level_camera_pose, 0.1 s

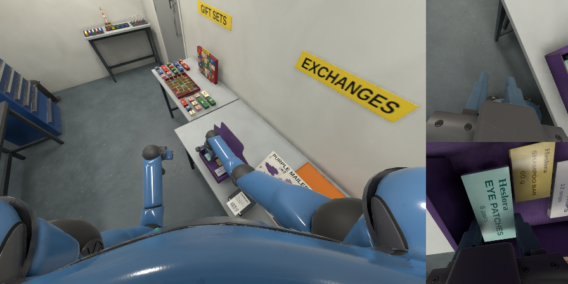R -22 875 459, -8 100 -3, 54 2 -84, 54. L -263 745 390, 1 91 41, 100 0 -2, 30. Base. Camera 927, 0 84 55, 100 0 0
R495719365492600497554502416054 L434686347501591541600500498030 B500500500

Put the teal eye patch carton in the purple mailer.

R495725365491600497554503416052 L434686347501591542600500498030
